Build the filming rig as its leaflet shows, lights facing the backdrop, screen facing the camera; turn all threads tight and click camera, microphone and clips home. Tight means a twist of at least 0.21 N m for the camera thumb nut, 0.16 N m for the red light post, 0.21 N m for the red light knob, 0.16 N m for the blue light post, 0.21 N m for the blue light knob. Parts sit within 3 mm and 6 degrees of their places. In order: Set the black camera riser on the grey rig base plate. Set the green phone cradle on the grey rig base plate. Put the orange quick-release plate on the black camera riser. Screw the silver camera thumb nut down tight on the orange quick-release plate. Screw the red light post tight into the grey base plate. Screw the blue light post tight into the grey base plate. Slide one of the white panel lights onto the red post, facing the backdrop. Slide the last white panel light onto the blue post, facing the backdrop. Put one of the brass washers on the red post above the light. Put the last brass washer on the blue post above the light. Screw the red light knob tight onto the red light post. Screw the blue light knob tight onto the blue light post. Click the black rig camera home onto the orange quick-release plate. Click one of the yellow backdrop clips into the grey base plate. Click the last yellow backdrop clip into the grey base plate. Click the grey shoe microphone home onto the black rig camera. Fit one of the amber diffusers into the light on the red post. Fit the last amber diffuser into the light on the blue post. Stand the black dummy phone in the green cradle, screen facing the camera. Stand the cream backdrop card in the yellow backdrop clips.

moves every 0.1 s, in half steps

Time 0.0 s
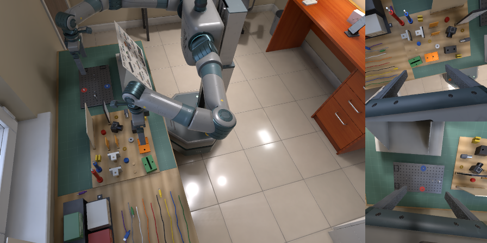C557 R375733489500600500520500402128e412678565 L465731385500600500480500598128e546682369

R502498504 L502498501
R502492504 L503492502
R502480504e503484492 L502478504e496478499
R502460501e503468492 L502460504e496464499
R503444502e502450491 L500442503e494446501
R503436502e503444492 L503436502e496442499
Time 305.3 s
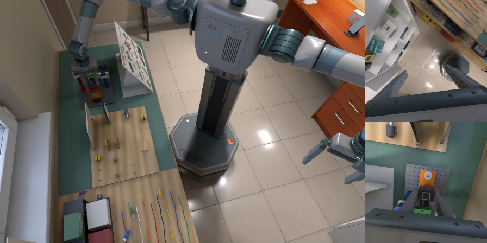C557 R378767483499600500404499474050e410648543 L630681321500600500412500548128e696633372

R504516499500500498500
R504520499
R502518500
R502516500
R501512502
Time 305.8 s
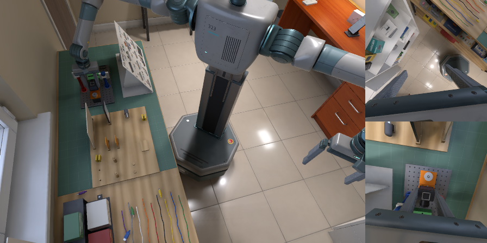C557 R379771483500600500404500474050e409649541 L630681321500600500412500548128e696633372

R502506500
R501502502
hold
hold
R501508502
R501514502
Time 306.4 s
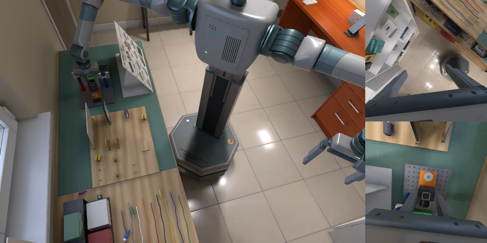C557 R379772483500600500404500474050e409650540 L630681321500600500412500548128e696633372

R501520502
R501526502
R501532502
R502534500
hold
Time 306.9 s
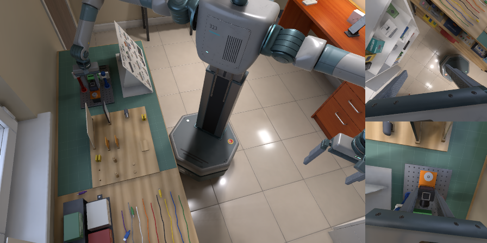C557 R379772483500600500404500474050e408650540 L631681321500600500412500548128e695632372

R501532502
R501522502
R501512502
R501504502
R502498500
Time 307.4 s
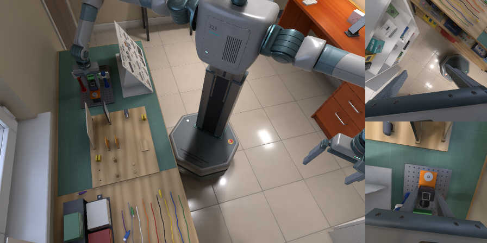C557 R379772483500600500404500474050e409650540 L631681321500600500412500548128e695632372

R502496500
R502494500
hold
hold
R502496500500500500513
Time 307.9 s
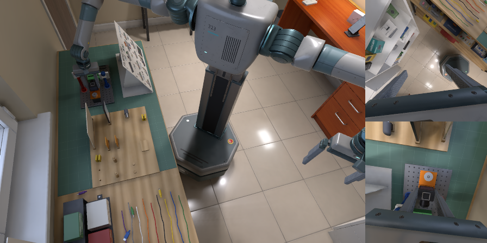C557 R379772483500600500404500474054e409650541 L630681321500600500412500548128e696633372

hold
hold
hold
R501496502
R501482502
R502462500
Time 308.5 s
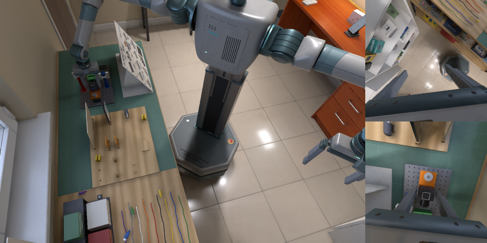C557 R379771483500600500404500474063e409649541 L630681321500600500412500548128e696633372

R506440499
R518428494
R551436475
R588458457500502500500
R617488441
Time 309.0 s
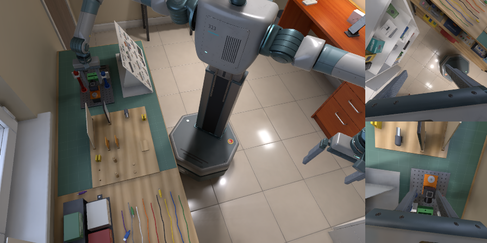C557 R386759479499600500403499474063e412646546 L630681321500600500412500548128e696633372

R629508434500504498500
R634520431500504498500
R634524431500504498500
R635524433500504500500
R635524433500504500500
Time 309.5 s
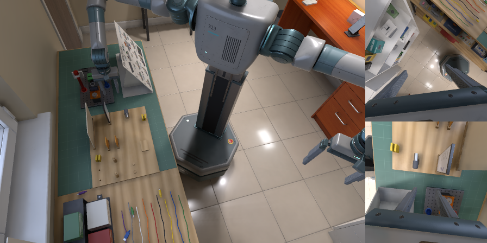C557 R413762464500600500403500476063e407651536 L630681321500600500412500548128e696633372

R635524433500504500500e470550402
R634524431499504498500e472552391
R634524431499504498500
R631528434500504498500
R623536439500504500500
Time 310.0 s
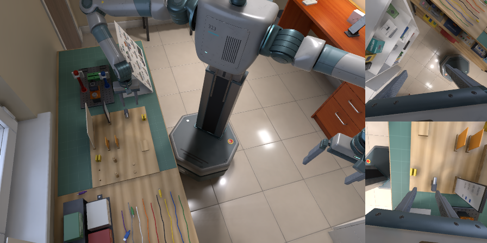C557 R442768449500600500402500479063e401663513 L630681321500600500412500548128e696633372

R607544447500504500500
R577550463
R548550479
R523534491
R509516498
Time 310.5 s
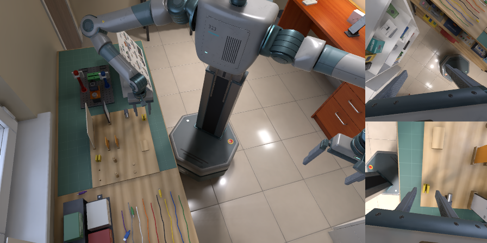C557 R457778440500600501402500481063e403677496 L631681321500600500412500548128e696633372

hold
hold
hold
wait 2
R497500503
hold
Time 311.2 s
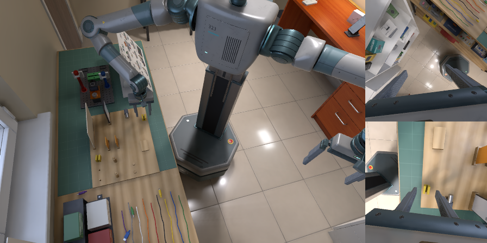C557 R457778440500600501402500481063e403677496 L631681321500600500412500548128e696633372

hold
hold
hold
R500500502500500500482
R500502502
R500516502498502500500e502502492
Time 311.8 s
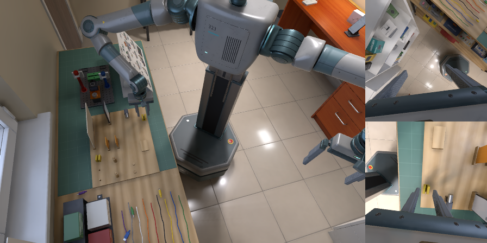C557 R457779441500600501402500481045e403677496 L631681321500600500412500548128e696633372

R500534502
R500546502
R500548502
R500534502
hold
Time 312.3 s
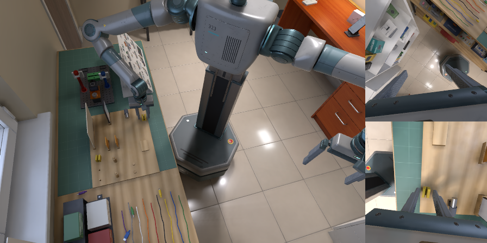C557 R457786441500600500402500482045e404681494 L630681321500600500412500548128e696633372

hold
hold
hold
R500498502500500500460
R500498502500500500460
R500498502500500500470
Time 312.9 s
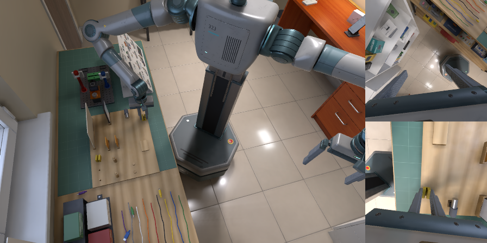C557 R457788441500600500402500482023e404681494 L631681321500600500412500548128e696633372

hold
R500490502
R497472503500502500500
R481448510500506500500
R456426520500514500500
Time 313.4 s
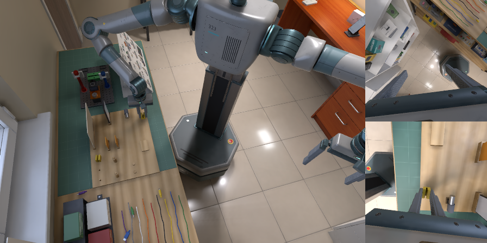C557 R456784441500600500401500483023e403679496 L631681321500600500412500548128e696633372

R425420538500524500500
R397424552500532500500
R379438562500538500500
R369450568500542500500
R366458571500544500500
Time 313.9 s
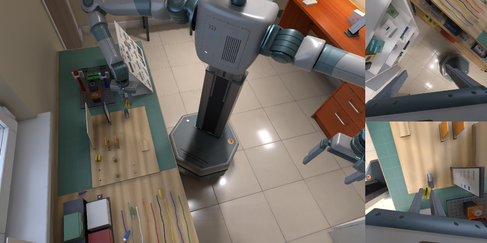C557 R432768453500600500400500509023e402662519 L630681321500600500412500548128e696633372

R365462575500544502500
R366462579500546502500
R367462584500546502500
R372462587500546500500
R375464592500544500500
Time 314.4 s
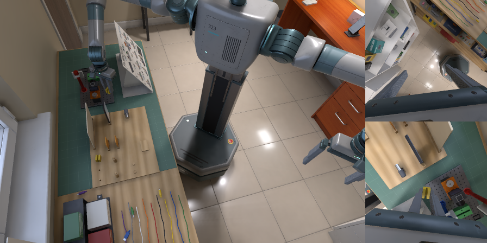C557 R404760470500600500409500542023e409648541 L630681321500600500412500548128e696633372

R378464597500544500500e533464568
R383464602500546502500e534470564
R387462605500546502500e535480560
R392462610501546502500e532480549
R395466615502546500500
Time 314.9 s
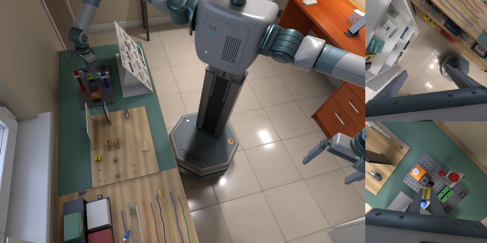C557 R380753493500600500429500570023e417642554 L630681321500600500412500548128e696633372

R400470618502544500500
R402474621500544502500
R405482623500546502500
R406496626501546502500
R410516627502544500500e494514492
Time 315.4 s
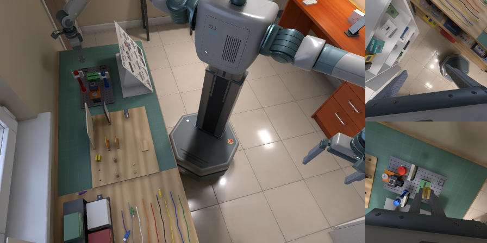C557 R359749519500600499456501590023e420639559 L630681321500600500412500548128e696633372

R422548613502538500500
R438586590501530502500
R459614558501520502500
R479630530
R493620513
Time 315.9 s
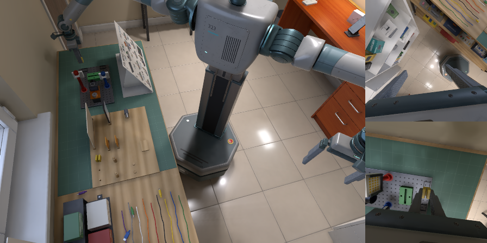C557 R349767534501600499473501596023e413647549 L630681321500600500412500548128e695633372

R499598504
R501564502501500502500
R501532502
hold
hold
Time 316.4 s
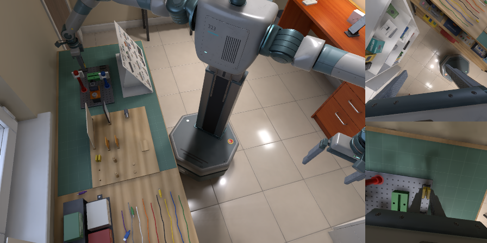C557 R348781535500600500473500596023e408654539 L630681321500600500412500548128e696633372

hold
hold
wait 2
R504498499
R505498497
hold
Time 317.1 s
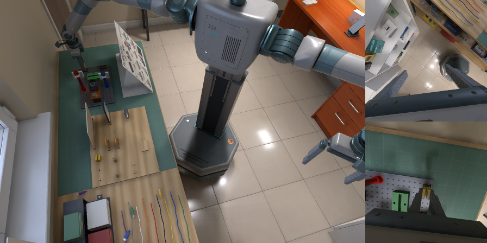C557 R348781534500600500473500596023e408653539 L630681321500600500412500548128e696633372

hold
hold
R501506502
R501514504
R501520504500500502500
R501518502
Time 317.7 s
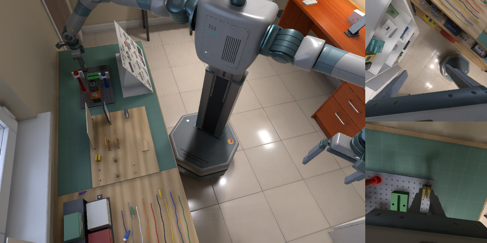C557 R348784534500600500473500596023e408655538 L630681321500600500412500548128e696633372

R501516502
R501512502
R502508500
hold
hold
hold
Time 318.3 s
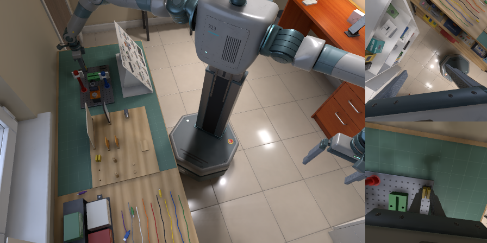C557 R348786534499600500473500596023e407657536 L630681321500600500412500548128e696633372

R501508502
R501514502
R501520502
R502526500
R502530500
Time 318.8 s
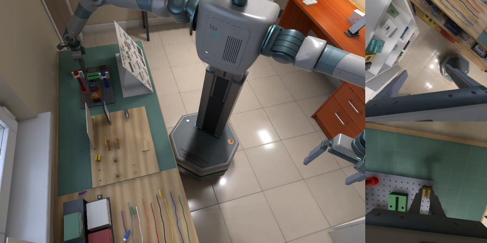C557 R348786534499600500473500596023e407658535 L631681321500600500412500548128e696633372

R502532500
R502534500
R502532500
R502522500
R502512500
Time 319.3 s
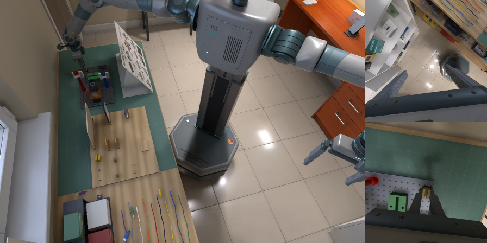C557 R348786534499600500473500596023e407659534 L631681321500600500412500548128e695632372

R502504500
R502498500
R502496500
R502494500
hold
hold
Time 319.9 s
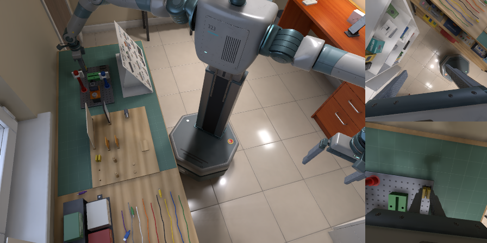C557 R348786534499600500473500596023e407657536 L630681321500600500412500548128e695633372

hold
R502494500500500500521
hold
hold
hold
R501490502
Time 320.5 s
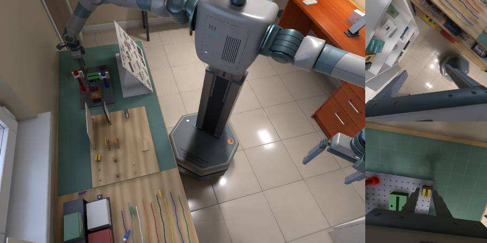C557 R348785534499600500473500596044e407656536 L630681321500600500412500548128e696633372

R501474502
R501448502
R504422501
R504392501
R504368499
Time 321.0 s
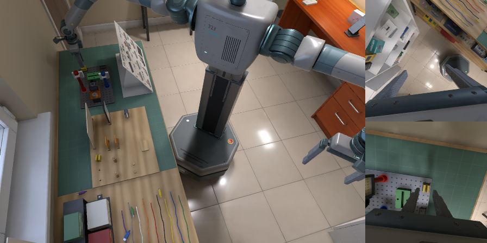C557 R349774534499600500473500596044e411649545 L630681321500600500412500548128e696633372

R508358483500496500500
R518360459500488500500
R530380425500480500500
R539404396498472500500
R547430373499468498500
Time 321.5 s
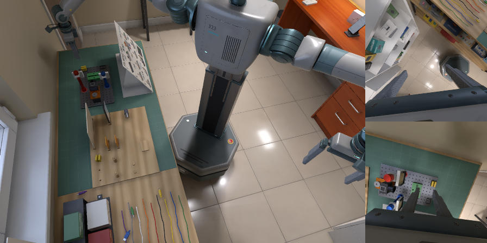C557 R353745521499600500461499592044e419639558 L630681321500600500412500548128e695633372

R551452362499464498500
R555468357500464498500
R557480355500464498500
R557486353500464500500
R557492353498462500500
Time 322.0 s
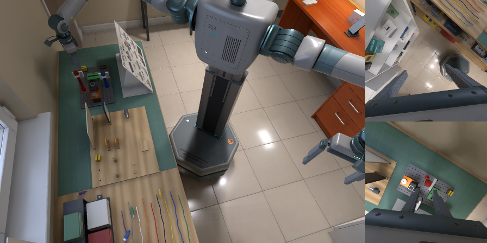C557 R363740493499600500441499580044e415640552 L630681321500600500412500548128e695633372

R555494355498462500500
R555496355499462498500
R555496355500462498500
R555498353500462500500
R555498355500462500500
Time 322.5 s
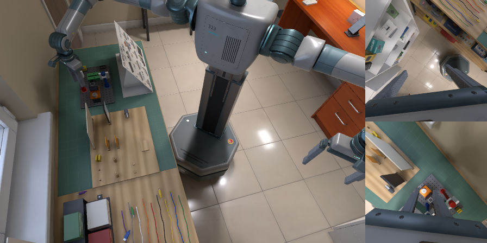C557 R375739458500600500419499558044e407648536 L630681321500600500412500548128e696633372

R555496355498464500500e465534395
R555496355498464500500
R555494355500462500500
R555496355500462500500
R555498355500462500500
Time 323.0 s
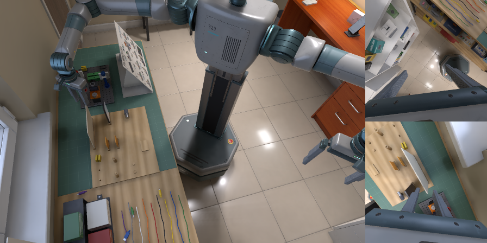C557 R386739426500600500406500533044e400656512 L630681321500600500412500548128e696633372

R555500355498462500500
R555504355498462500500
R555510357500464502500
R555520357500464502500
R552534360500464502500
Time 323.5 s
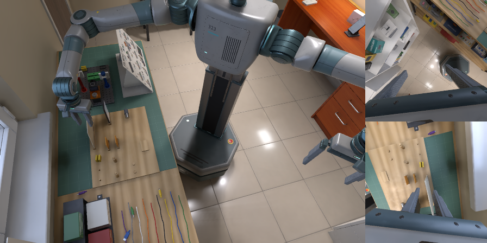C557 R396741398500600500400500509044e400662482 L630681321500600500412500548128e696633372

R550552366498466500500
R543578387498470500500e541542378
R533606413498478500500e544552400
R521626447498486501500
R510634476
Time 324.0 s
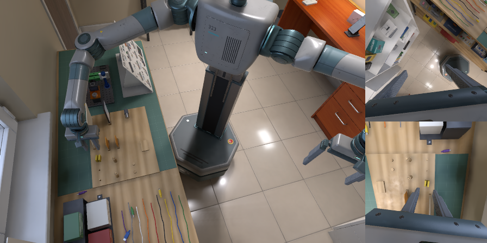C557 R404761374500600501401501488044e408672457 L631681321500600500412500548128e696633372

R501622496
R497598505
R497566505
R499534504
R500512502
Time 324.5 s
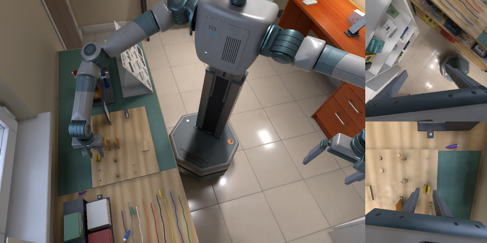C557 R404778373500600500401500488044e412681454 L631681321500600500412500548128e696633372

hold
hold
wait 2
R497498503
R497498505
hold
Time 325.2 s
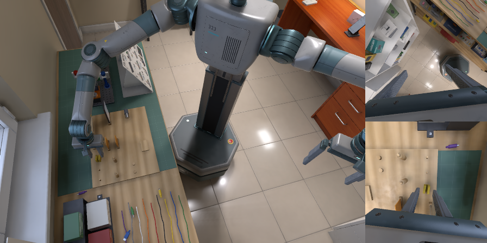C557 R404778374500600500401500488044e412682454 L631681321500600500412500548128e696633372

hold
hold
R500516500
R498534500502498500500
R500550500
R498550500
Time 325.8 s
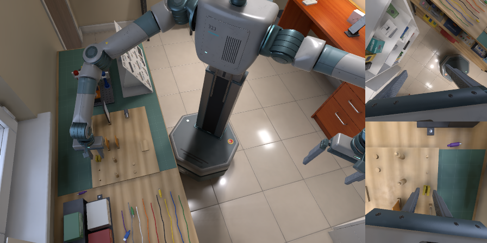C557 R404783373500600500401500487044e414684452 L631681321500600500412500548128e696633372

R500536502500500500500
hold
hold
hold
hold
hold
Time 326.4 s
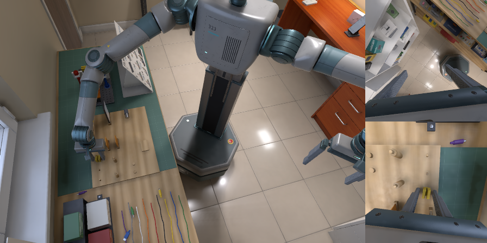C557 R404788373500600501401500487044e416686451 L631681321500600500412500548128e696633372

R500498502500500500460
R500498502500500500460
R500498502500500500468
hold
R499488504
R500468502
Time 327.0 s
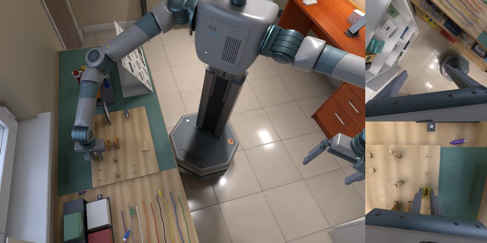C557 R404787373500600501401500487023e416686451 L631681321500600500412500548128e696633372

R500438502
R500408502
R501382502
R500362502
R503354515500504498500
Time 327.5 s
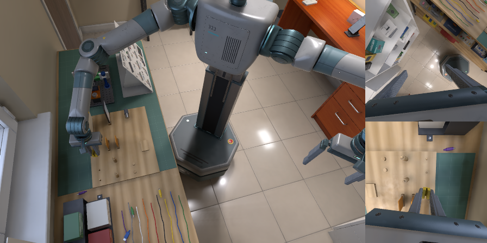C557 R404768373499600500401499487023e410677455 L631681321500600500412500548128e696633372

R501356537500508498500
R504374571500516498500
R504398604500524500500
R506428633500530498500
R506454649500534498500e468464634
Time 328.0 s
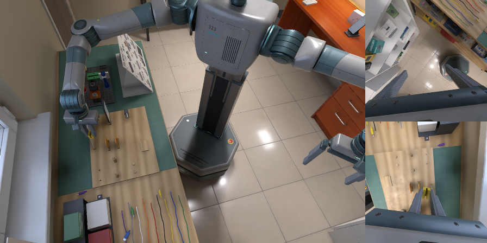C557 R404743388499600499400499499023e401664473 L631681321500600500412500548128e696633372

R504476657500536498500
R503490659502536499500
R501500661502536499500
R499506660502538499500
R497508660500538498500
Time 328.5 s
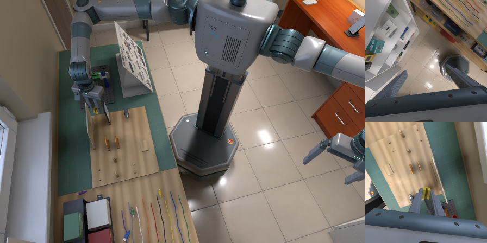C557 R405740418499600500403499523023e399658505 L630681321500600500412500548128e696633372

R493510659500538498500
R489510658500536498500
R483510656500536498500
R480510655500538498500
R475510657502538500500
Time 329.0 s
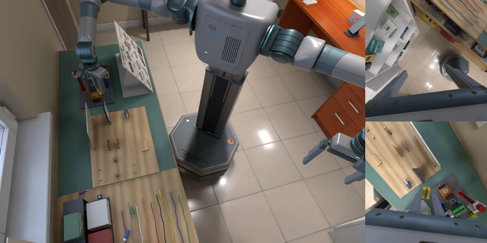C557 R403742451500600500413500549023e406649536 L630681321500600500412500548128e696633372

R473508656502538500500
R467508655502536500500e559444605
R464508652500536500500e563446597
R460510651500536500500e564452587
R456512650500538500500
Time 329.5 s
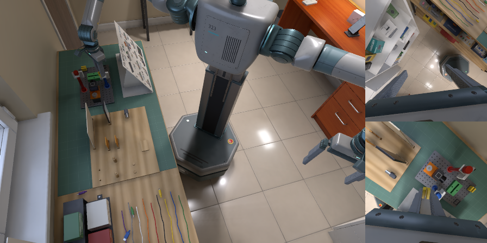C557 R396745487500600500431500573023e420637558 L630681321500600500412500548128e696633372

R452514649502536500500
R450516649502536500500
R449522646500536500500e543476543
R447532644500536502500e533488533
R446544639500534502500e523502524
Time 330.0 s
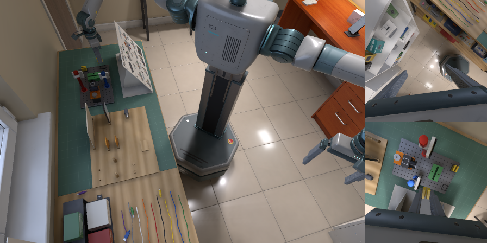C557 R386749519501600500454501589023e430630569 L630681321500600500412500548128e695633372

R449562630501532502500
R454584616502528500500
R463604588502522500500
R476618558501514502500
R487612530
